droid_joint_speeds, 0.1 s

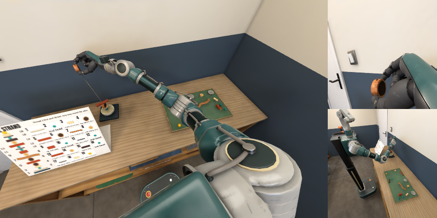R joints 52 16 -40 78 82 -24 13, 699 108 382, 16 92 -36, 84 7 54, 18, tips 15 24 124, 15 71 125, 7 44 68, -10 41 61, -21 40 55. Torso joints 727. Base. Head -28 55. Camera 118 -36 687, 51 -27 -82, -46 -89 0

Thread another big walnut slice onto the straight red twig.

[-0.41, -0.18, 0.22, -0.26, 0.65, -0.01, -1.15, 0.97, 0.000, 0.000, 0.000, 0.000, 0.000, 0.000, 0.000, 0.000, 0.000, 0.000, 0.000, 0.000, 0.000, 0.000, 0.000, 0.000, 0.000, 0.000, 0.00, 0.00, 0.00]
